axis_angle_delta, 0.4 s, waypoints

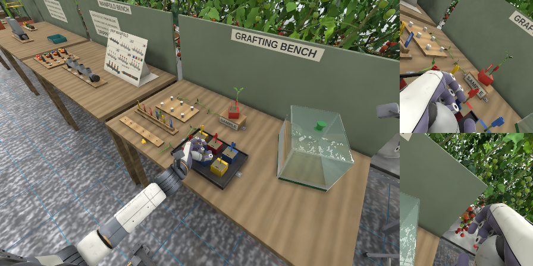R 547 -376 344, 35 -19 -92, 81 -43 40, 20, tips 16 23 106, 17 71 107, 6 44 74, -10 40 66, -21 39 59. L 597 105 108, 58 -78 -25, -81 -59 0, 16, tips 17 -25 107, 18 -69 107, 6 -43 74, -10 -40 66, -21 -39 59. Base. Head 15 45. Camera 126 20 666, 69 18 -70, 26 -97 0

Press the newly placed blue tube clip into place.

right position: 0.2 0.0 -0.1; rotation: -0.13 0.99 -0.01 0.1; gripper: 2.0; thumb: 0.0 0.0 0.1; index: 0.0 0.0 0.0; middle: 0.0 0.0 0.0; ring: 0.0 0.0 0.0; little: 0.0 0.0 0.0
left position: 0.8 0.9 0.9; rotation: -0.28 0.96 -0.01 1.5; gripper: 1.7; thumb: 0.0 0.0 0.0; index: -0.3 0.0 0.1; middle: 0.0 0.0 -0.1; ring: 0.0 0.0 0.0; little: 0.0 0.0 0.0
base: 0.0 0.0 0.0
